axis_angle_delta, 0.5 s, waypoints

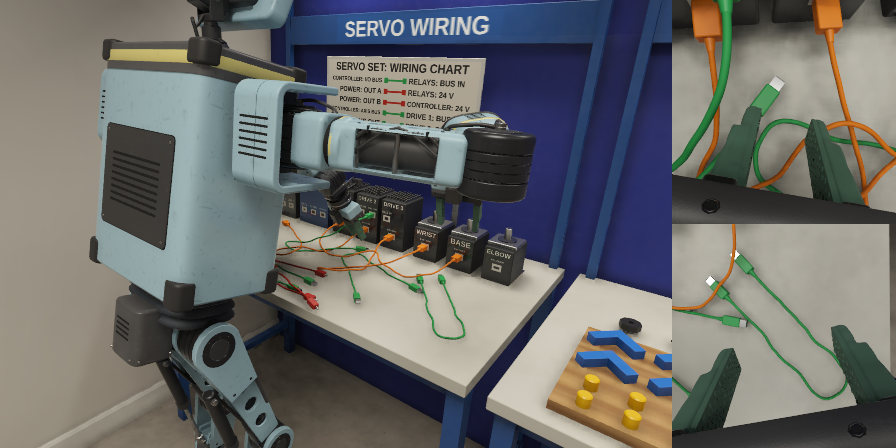R 397 -400 221, 30 5 -95, 14 -99 -1, 70. L 489 -44 73, 47 -15 -87, -31 -95 0, 35. Base. Camera -540 -809 566, 72 60 -34, 64 -77 2

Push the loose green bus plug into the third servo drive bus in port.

right position: 0.0 0.0 0.0
left position: 1.3 1.5 -1.9; rotation: -0.46 0.34 0.82 0.1
